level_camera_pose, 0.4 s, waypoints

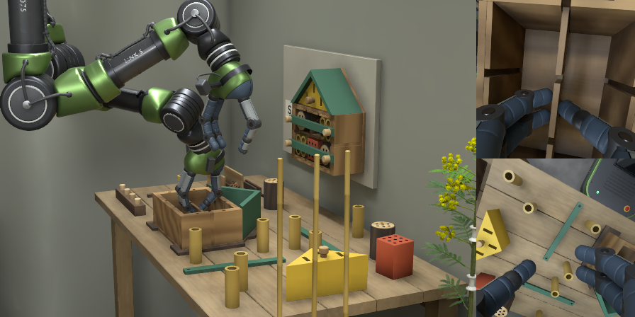R -16 295 1448, 0 100 0, -81 0 58, 40, tips 0 -29 145, 12 28 147, -12 28 147. L -97 491 1696, -19 98 11, 91 13 40, 6, tips 0 11 145, 12 -11 146, -12 -11 147. Base. Camera 555, 0 22 98, 100 1 0
R496574612500600500419500558040t500500500i500500500m500500500 L476623674481598511591513540006t500500500i500500500m500500500 B500500500

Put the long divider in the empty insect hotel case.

R496574612501600501418500558040t500499500 L476622674481598512591513540058t500528500i500473500m500473500
